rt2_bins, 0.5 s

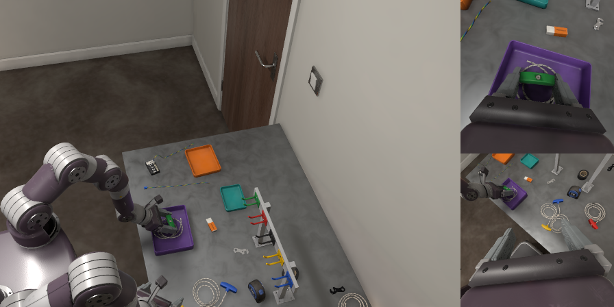R 357 -81 322, 47 48 -74, 72 -70 0, 94. L 480 309 40, 71 -1 -70, -1 -100 0, 64. Camera 269 -614 1616, 27 58 -77, 93 -35 7

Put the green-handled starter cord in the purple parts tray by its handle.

0 128 128 128 128 128 128 0 128 128 123 128 128 128 32
